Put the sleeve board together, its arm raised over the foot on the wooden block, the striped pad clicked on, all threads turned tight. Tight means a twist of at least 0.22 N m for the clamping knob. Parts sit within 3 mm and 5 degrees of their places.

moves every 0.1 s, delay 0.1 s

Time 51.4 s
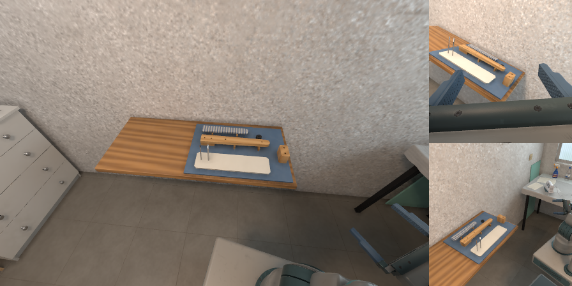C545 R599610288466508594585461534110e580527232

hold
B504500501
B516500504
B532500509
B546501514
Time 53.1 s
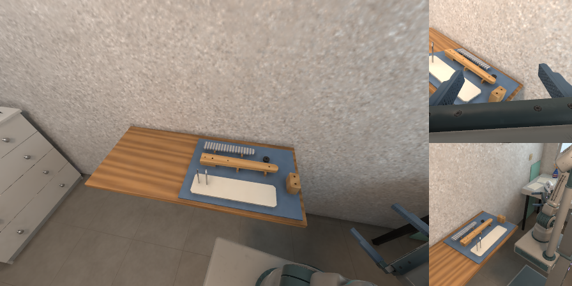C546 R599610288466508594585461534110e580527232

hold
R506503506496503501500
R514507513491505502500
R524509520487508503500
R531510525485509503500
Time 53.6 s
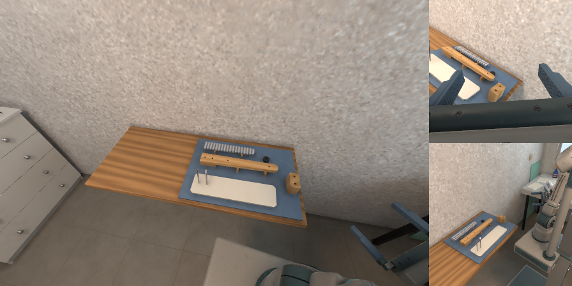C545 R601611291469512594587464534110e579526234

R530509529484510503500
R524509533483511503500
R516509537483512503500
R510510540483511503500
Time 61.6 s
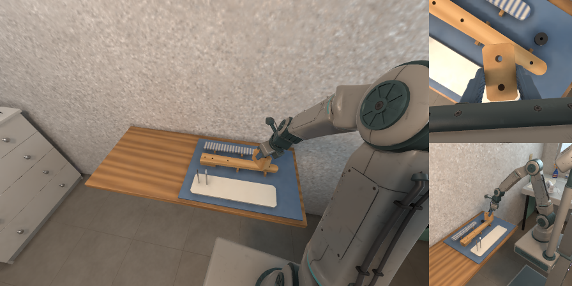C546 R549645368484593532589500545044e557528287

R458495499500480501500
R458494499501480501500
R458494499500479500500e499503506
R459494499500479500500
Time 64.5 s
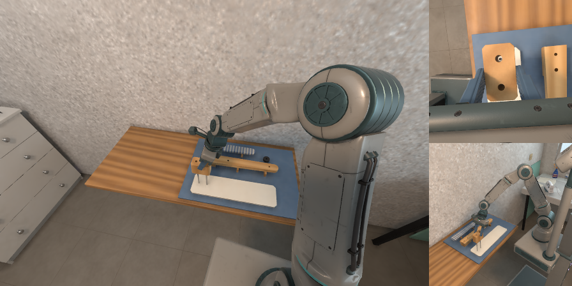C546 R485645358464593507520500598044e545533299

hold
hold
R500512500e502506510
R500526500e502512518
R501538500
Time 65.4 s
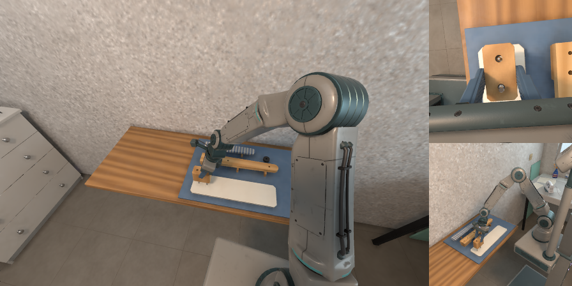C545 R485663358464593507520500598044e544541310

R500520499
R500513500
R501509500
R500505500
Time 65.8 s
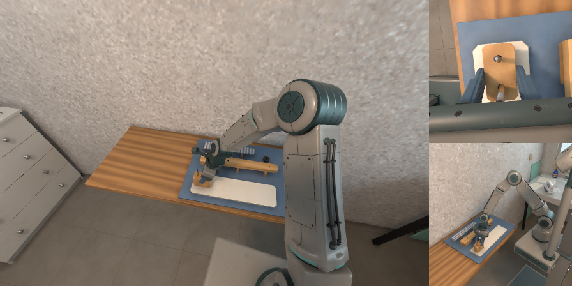C545 R485672358464593507520500598044e543547316

hold
hold
R500499500
hold
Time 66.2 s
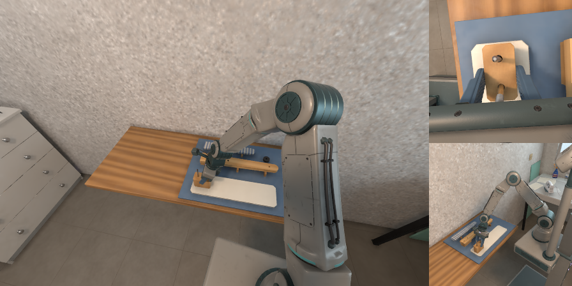C546 R485673358465593507520500598044e543547317

hold
hold
R500500500500500500524
hold
hold
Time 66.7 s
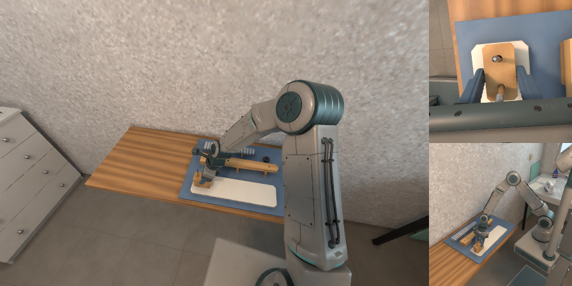C546 R485673358464593507520500598061e543547317

hold
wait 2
R508489498
R517478497
R527466497
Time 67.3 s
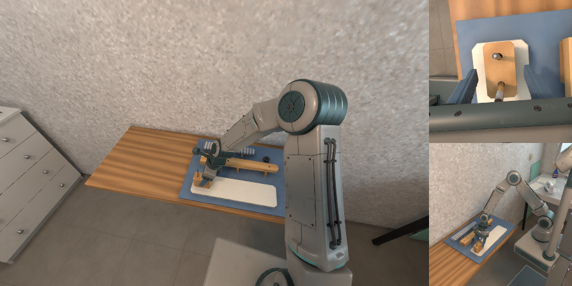C546 R487671358464593507520500598068e544547315

R532464500500500500503
R534472514
R535486528500500500503
R534499541
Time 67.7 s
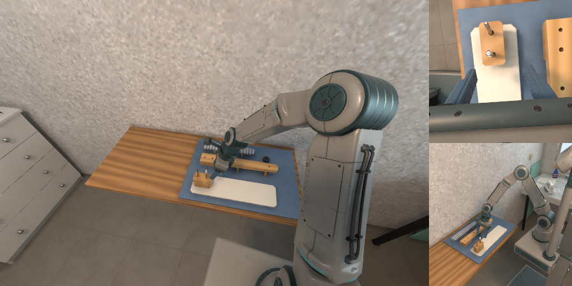C545 R499659361464593508520500598073e552539307

R531506545500500501503
R529510546e519526524
R528513544e518528525
R524520536500500500500
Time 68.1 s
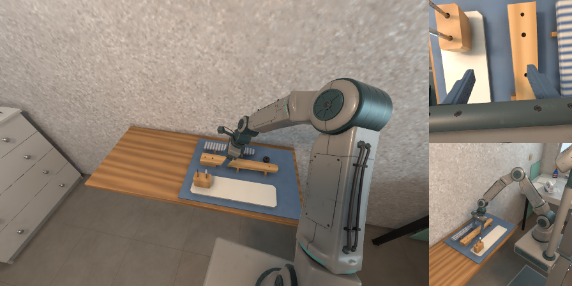C545 R512661378464593507520500598076e560545313

R517526526
R508527513
R503521506
R500512501
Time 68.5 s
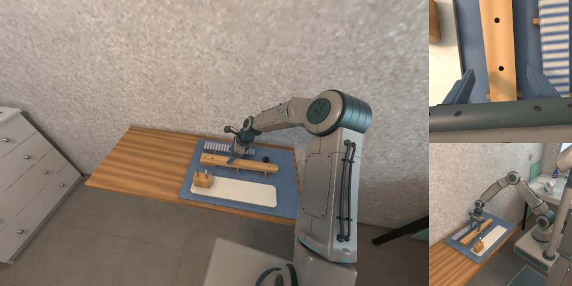C546 R518671387463593507520501598076e564556321

hold
hold
hold
R501508499
R501516499
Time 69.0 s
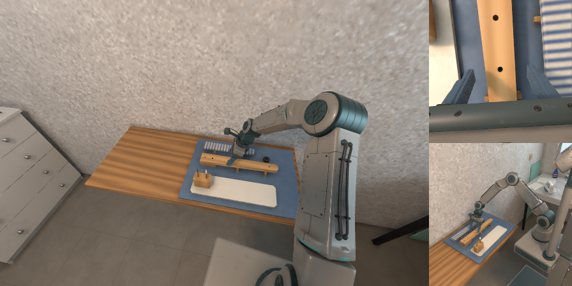C546 R518673387464593507520500598076e564558323

R500521498
R500518500
R500517499
R501516500
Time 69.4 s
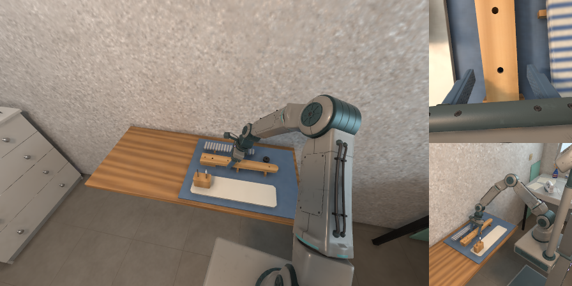C546 R518680387464593507520500598076e564562326

R500511500
hold
hold
hold
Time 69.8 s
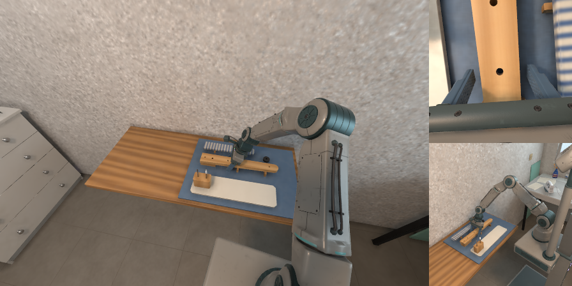C546 R518684387464593507520500598076e564565328

R500499500500499500460
R500499500500499500460
R500500500500500500460
R501500500500500500460
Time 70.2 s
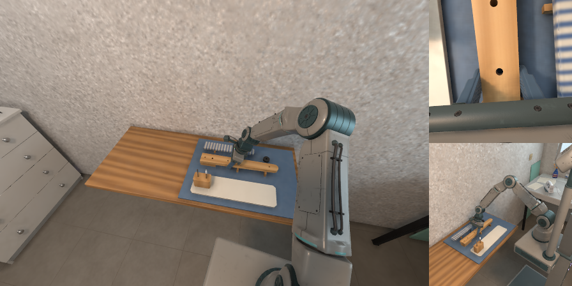C546 R518684387464593507519500598050e564565327

R500500500500500500490
R500500500500500500490
R500494500500500500490
R500482500
R500466500
R500454499e501473480
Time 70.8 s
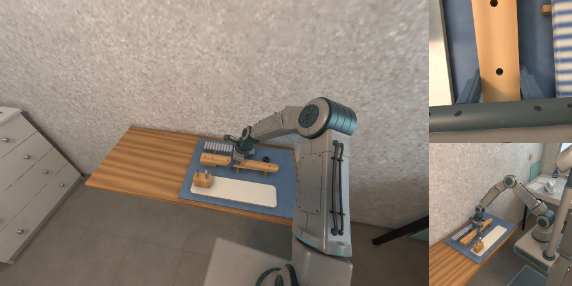C546 R518682387464593507519500598050e564563326

R499449495
R497449489
R494453481500500500500
R490458472
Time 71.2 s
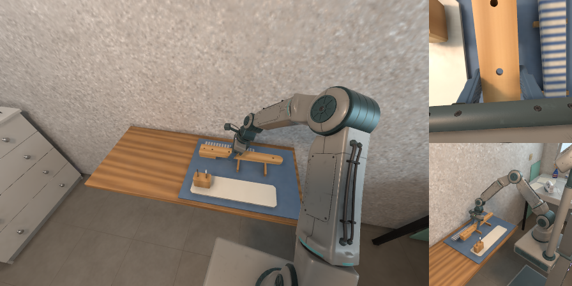C546 R518663385464593507519500598050e563551317

R489467467
R488477465
R490486469
R492492476
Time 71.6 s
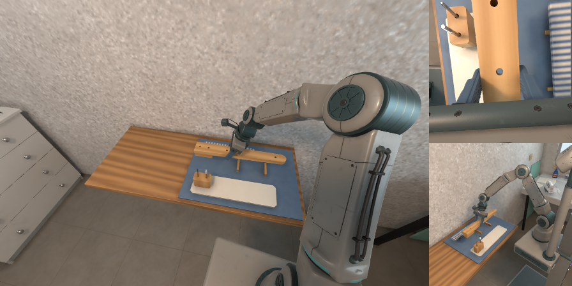C545 R513649373464593508520500598050e560539305

R495495485
R498498493
hold
hold
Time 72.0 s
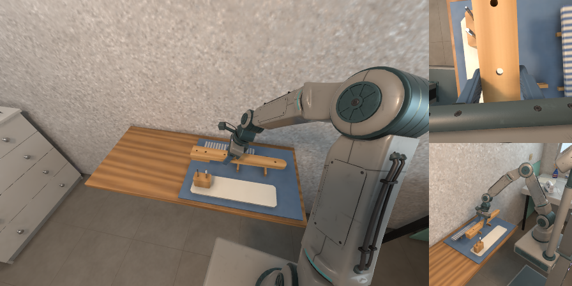C546 R511647366464593507520500598050e559535300

hold
R500499487
R501499475e503490485
R501498467e502488481
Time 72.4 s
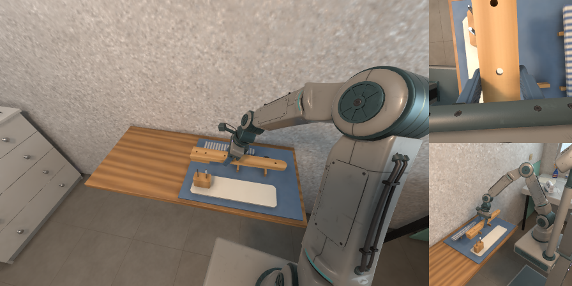C546 R511647363463593507520500598050e559534299

R502500470e501490483
R501505480e500496491
R500510489e502502501
R500510497
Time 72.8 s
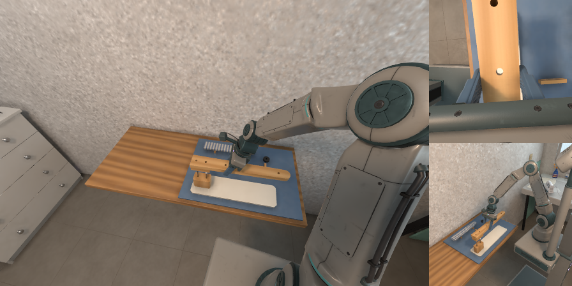C545 R511648353463593507520500598050e560531293

R500509499
R501508500
R500508500
R500505500
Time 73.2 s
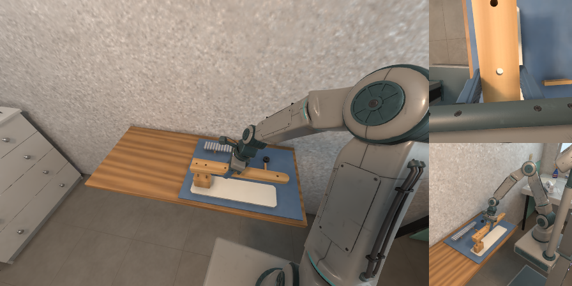C546 R511652353463593507520500598050e561532295

hold
hold
hold
hold
R501512500
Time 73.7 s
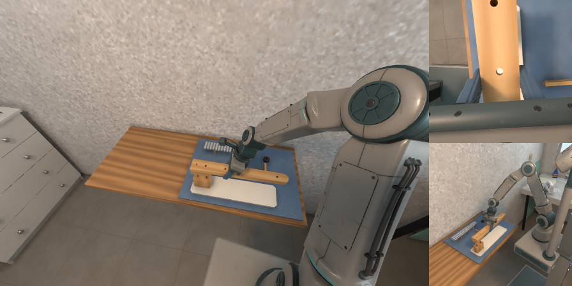C546 R511653353464593507520500598050e561533296

R501524500
R500529500
R500523501
R500515500
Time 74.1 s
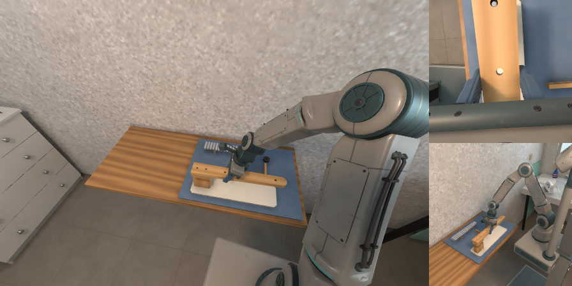C546 R511661353463593507519500598050e562537302

R501508500500500501500
R501504500501500502500
R501502500501500503500
hold
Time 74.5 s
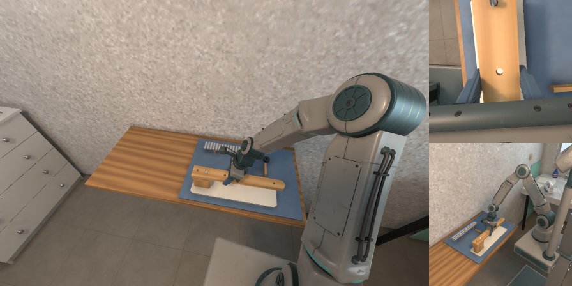C546 R511666353462592507519500598050e563540306

hold
hold
R500500500500500500521
hold
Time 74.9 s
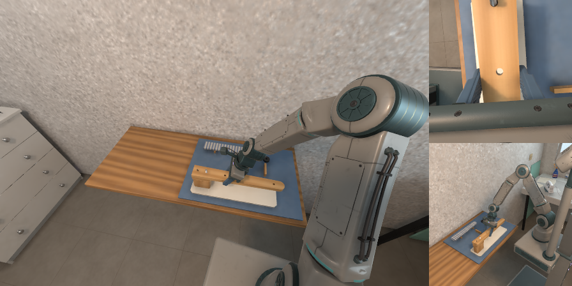C546 R511666353461592508519500598050e565541306

hold
hold
hold
hold
R504485499
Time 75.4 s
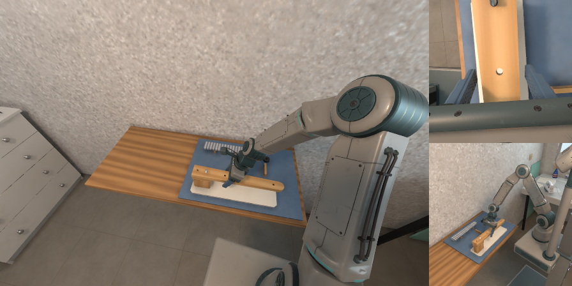C546 R511666353461592508519500598071e565541306

R508470498
R514458500501496499500
R518459503501492498500e504482470
R522474509502487497500
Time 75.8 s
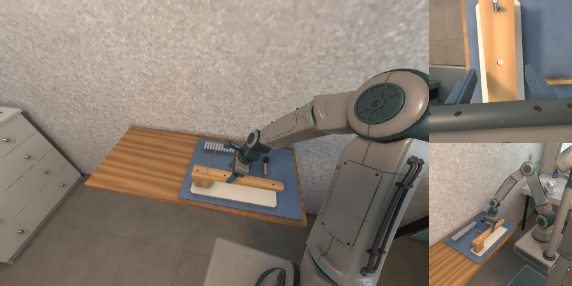C545 R515654353461592507516499599071e565535299

R524492512503483496500
R524503514503480495500
R524504515503480495500
R524503514503480495500
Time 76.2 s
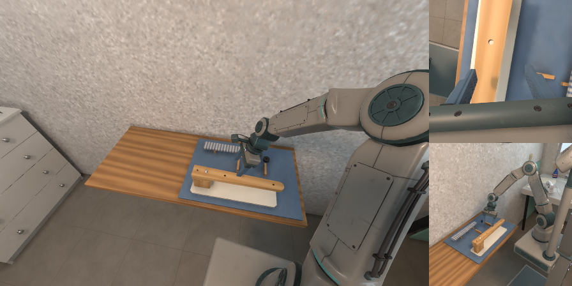C546 R524650358466594502492495600071e569535295

R525503514503480495500
R524504514503480495500
R524504514504480495500
R524503514504480495500
